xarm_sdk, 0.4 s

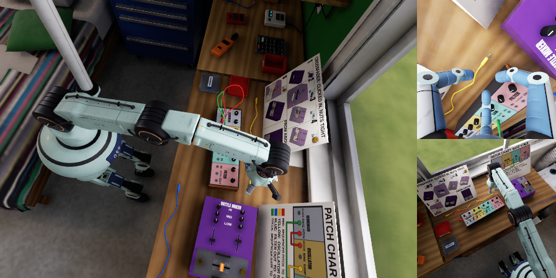R 683 -79 973, 1 0 -100, -99 -11 -1, 41, tips 0 -32 135, 22 13 133, -23 13 133. Base. Camera 497 -308 1759, -1 43 -90, 98 17 6
arm.set_servo_cartesian([683.5, -78.8, 972.8, -179.6, -0.3, -83.4])
arm.set_gripper_position(244)
arm.move_thumb(0.0, -32.5, 134.9)
arm.move_index(22.4, 13.0, 133.1)
arm.move_middle(-23.2, 13.2, 133.0)
base.move(0.0, 0.0, 0.0)

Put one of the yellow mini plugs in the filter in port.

arm.set_servo_cartesian([687.1, -79.3, 929.4, -179.2, -0.4, -83.2])
arm.set_gripper_position(184)
arm.move_thumb(0.0, -27.4, 133.4)
arm.move_index(16.9, 9.6, 130.5)
arm.move_middle(-17.2, 10.2, 130.6)
